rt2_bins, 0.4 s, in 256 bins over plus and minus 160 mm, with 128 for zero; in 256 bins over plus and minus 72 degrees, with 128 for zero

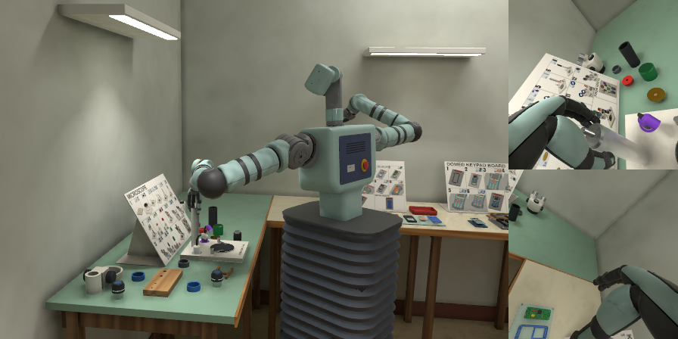R 303 -477 425, 0 0 -100, 100 6 0, 81, tips 13 -10 103, 18 89 104, 3 90 105. L 443 318 173, -2 -1 -100, -97 24 1, 40, tips 12 -13 104, 20 -65 106, 6 -65 106. Base. Camera -829 1377 631, 66 -73 -17, -74 -67 2

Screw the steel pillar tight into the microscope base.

0 128 128 128 128 128 128 0 128 128 128 128 128 128 128 128 128 128 128 128 129 128 208 157 128 124 128 128 132 128 128 133 128 128 128 128
